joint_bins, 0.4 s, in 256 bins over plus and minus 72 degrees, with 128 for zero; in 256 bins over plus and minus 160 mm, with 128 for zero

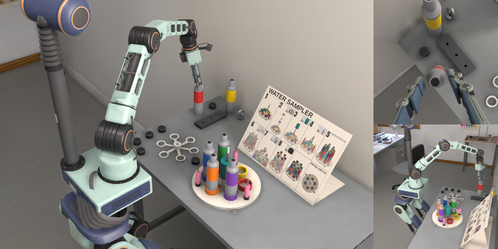R joints -31 44 -7 67 -6 62 55, 627 261 175, 19 -9 -98, -43 -90 0, 49. Torso joints 293. Base. Camera -561 -1100 1264, 51 62 -59, 77 -64 0

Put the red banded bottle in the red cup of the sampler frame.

128 128 128 128 128 128 128 17 128 128 128 128
